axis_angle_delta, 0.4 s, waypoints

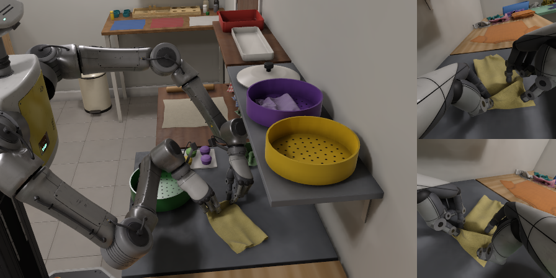R 600 -29 27, 33 18 -93, 48 -88 0, 23, tips 14 24 134, 17 79 136, 7 47 80, -11 43 71. L 665 4 19, -32 -16 -93, -44 90 0, 0, tips 18 -45 133, 18 -61 135, 7 -49 68, -11 -47 60. Base. Camera 524 -1027 919, 6 84 -54, 100 -9 -3

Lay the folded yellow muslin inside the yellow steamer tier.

right position: -0.1 -0.3 -0.7; rotation: 0.37 0.88 0.30 0.4; gripper: 2.5; thumb: -0.1 -0.2 0.0; index: 0.0 0.1 0.0; middle: 0.0 0.0 -0.1; ring: 0.0 0.0 0.0
left position: 0.0 0.0 -0.3; rotation: -0.03 0.29 0.96 0.4; gripper: 0.0; thumb: 0.0 -0.9 -0.3; index: 0.1 1.1 -0.4; middle: 0.0 0.1 0.1; ring: 0.0 0.1 0.0
base: -0.1 0.0 0.0
